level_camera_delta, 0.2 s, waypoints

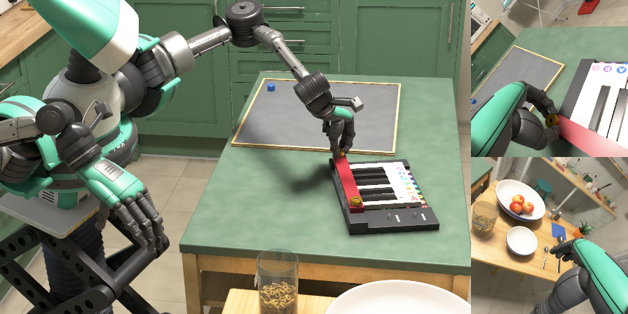R -207 696 1097, 1 100 0, 89 -1 -45, 96, tips 15 -12 123, 21 106 124, 4 106 125, -13 107 122, -28 104 102. L 211 850 1660, 0 100 -1, -58 0 -81, 17, tips 15 -31 124, 23 -62 125, 6 -65 125, -10 -40 64, -21 -39 58. Base. Camera 915, -2 46 89, 100 4 0

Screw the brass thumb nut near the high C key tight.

R500500501500501501500t500500500 L500500500500512500485t502477492i499510497m500515495r500500497l501499497 B500500500
